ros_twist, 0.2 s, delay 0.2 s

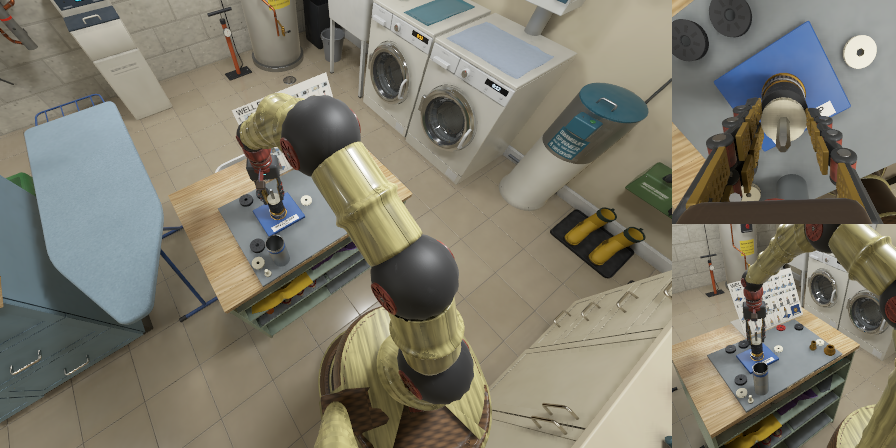R 639 295 941, 1 0 -100, -7 -100 0, 43. Camera 45 184 1732, 48 -10 -87, -19 -98 0

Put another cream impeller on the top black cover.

twist: {linear: {x: 0.000, y: 0.000, z: 0.000}, angular: {x: 0.00, y: 0.00, z: 0.00}}
gripper: {position: 0.057}
